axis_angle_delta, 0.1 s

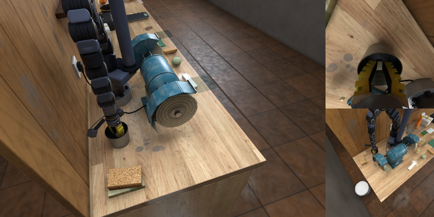R 214 186 59, -2 -6 -100, -17 -98 6, 11. Camera 526 600 630, -61 -38 -70, -47 88 -7

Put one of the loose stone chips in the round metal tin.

position: -0.1 -0.1 -1.6; gripper: 1.0
